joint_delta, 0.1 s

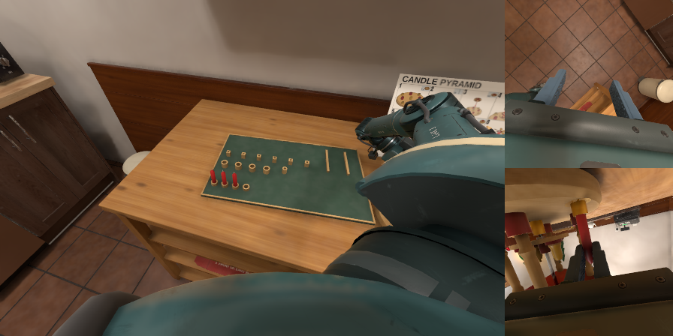R joints 70 67 -129 40 -98 104 140, 149 -725 98, -93 -23 -28, 24 -97 0, 13. L joints 124 40 -112 97 -85 103 124, 485 274 343, 12 40 -91, 96 -27 0, 70. Torso joints 441. Base. Head -34 46. Camera 95 -45 551, 57 -39 -72, -56 -83 0

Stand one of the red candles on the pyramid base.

R498493503491505499495497 L500499500499500500500500 B500500500
